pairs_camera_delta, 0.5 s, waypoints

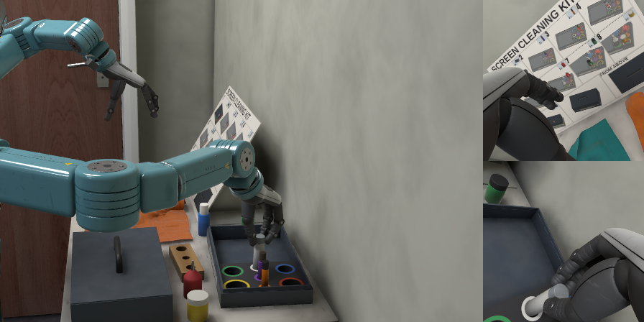R 35 153 1315, -6 94 35, 74 -19 65, 14, tips 15 33 124, 21 62 125, 4 61 125. L -275 -116 1639, -3 94 33, -92 11 -39, 96, tips 15 12 123, 21 -106 124, 4 -106 125. Base. Camera 665, 3 -94 -33

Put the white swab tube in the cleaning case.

R: position x=-1 y=+13 z=+4 grip=-14 thumb thumb_x=+1 thumb_y=+5 thumb_z=-1 index index_x=+0 index_y=-4 index_z=-1 middle middle_x=+0 middle_y=-2 middle_z=-1 | L: position x=+0 y=+0 z=+0 | base forward=+0 left=+0 turn_left=+0.0
